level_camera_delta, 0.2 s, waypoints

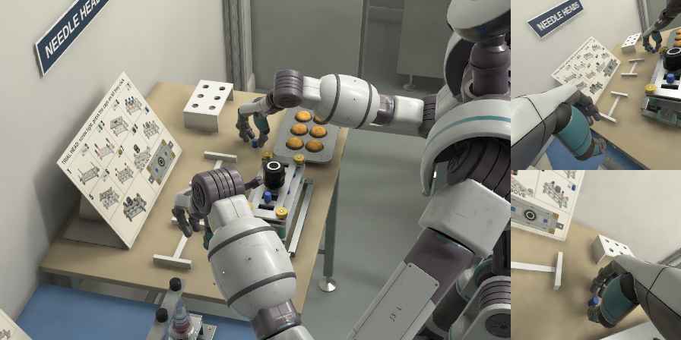R -35 1317 1734, 0 100 1, -71 -1 71, 27, tips 21 34 153, 34 81 155, 9 82 154. L -153 1145 1157, 0 100 0, 64 0 -77, 38, tips 21 -29 153, 34 -87 154, 9 -87 154. Base. Camera 1349, -2 64 77, 100 3 0

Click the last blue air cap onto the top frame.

R499502500500500500494t500503500i500495500m500496500 L500500500500500500499t500500500i499500500m500500500 B500500500
